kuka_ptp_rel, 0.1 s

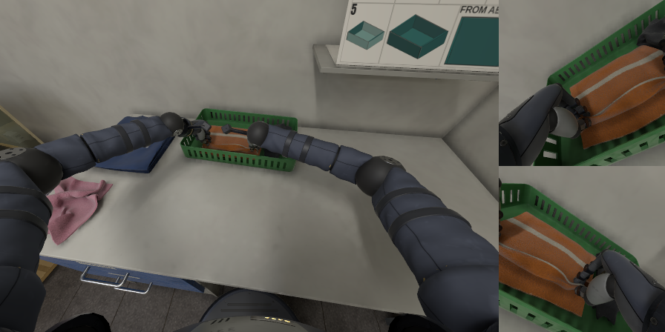R joints 70 15 -81 79 27 -71 81, 673 -10 423, 17 10 -98, 98 -16 15, 2, tips 12 35 124, 22 51 126, 9 54 127, -13 48 122, -27 49 110. L joints 80 39 -94 77 58 -37 48, 706 179 424, 12 -15 -98, -98 16 -15, 0, tips 17 -36 125, 22 -51 126, 2 -49 125, -12 -47 122, -28 -49 109. Torso joints 632. Base. Head 0 49. Camera 129 0 923, 66 0 -75, 0 -100 0

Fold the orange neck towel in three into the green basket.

R: PTP_REL {A1 -0.03, A2 0.08, A3 0.06, A4 0.00, A5 0.19, A6 0.06, A7 -0.11}
R: GRIP(0.0)
L: PTP_REL {A1 0.07, A2 -0.12, A3 -0.06, A4 0.05, A5 -0.13, A6 -0.34, A7 0.07}
